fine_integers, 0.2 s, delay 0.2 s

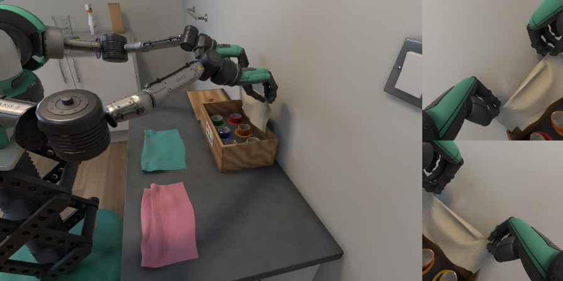R 774 -121 1002, 49 0 -87, 86 19 48, 0, tips 17 44 122, 21 60 126, 4 56 126, -13 50 121, -28 52 109. L 775 70 1010, 49 0 -87, -85 20 -48, 0, tips 15 -34 123, 25 -44 124, 5 -45 124, -13 -47 121, -28 -49 110. Base. Camera 452 -741 1312, 21 80 -56, 97 -24 2
77445,-12073,100168,17261,20854,4499,0,1666,4365,12227,2078,5972,12613,420,5632,12611,-1290,5049,12122,-2790,5235,10905,77510,6989,101002,-17176,20929,-4447,0,1536,-3387,12340,2465,-4428,12362,510,-4533,12419,-1255,-4720,12115,-2788,-4924,10963,0,0,0

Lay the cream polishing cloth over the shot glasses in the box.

78045,-12003,97549,17214,20829,4506,16,1751,5888,11592,2063,4505,12089,480,4859,12269,-1286,5069,12158,-2782,5231,10906,77405,6992,98313,-17047,20815,-4507,0,1743,-5304,11643,1904,-3493,11905,464,-4111,12173,-1254,-4755,12112,-2779,-4921,10964,12,2,-3
